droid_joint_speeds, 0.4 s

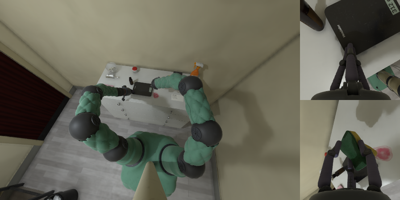R joints -22 41 36 75 -108 33 -32, 675 39 157, 69 -3 -72, -41 -84 -36, 49. L joints 30 20 67 58 77 21 -107, 593 293 33, 58 -33 -74, -11 -94 33, 2. Torso joints 354. Camera 39 13 946, 46 8 -88, 17 -99 0

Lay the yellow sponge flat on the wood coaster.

[0.15, -0.11, -0.08, 0.09, 0.19, 0.06, -0.13, 0.53, -0.21, 0.29, -1.12, 0.75, -1.32, -0.24, 1.44, 0.59, 0.000]
